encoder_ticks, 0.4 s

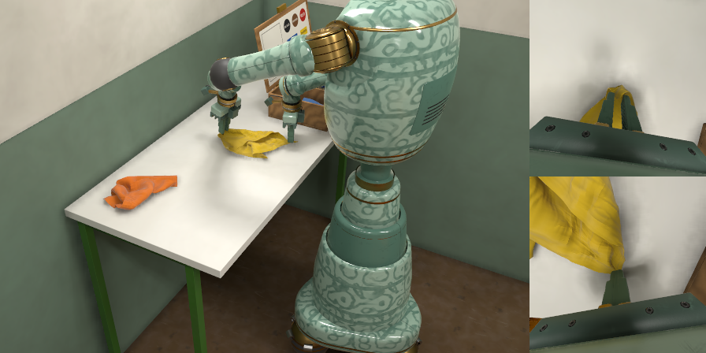R joints 41 6 -77 83 72 -106 71, 347 20 14, 0 0 -100, 56 -83 0, 0. L joints 72 25 -104 70 84 -63 79, 540 165 41, 21 -3 -98, 9 -99 5, 14. Torso joints 421. Base. Camera -802 1359 1075, 57 -59 -57, -72 -69 0
2516,2118,1175,2992,2863,841,2857,0,2863,2333,869,2845,3003,1337,2941,14,421,0,0,2048

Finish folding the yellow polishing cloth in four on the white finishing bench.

2515,2118,1174,2987,2861,844,2854,0,2863,2333,870,2844,3004,1336,2940,30,420,0,0,2048
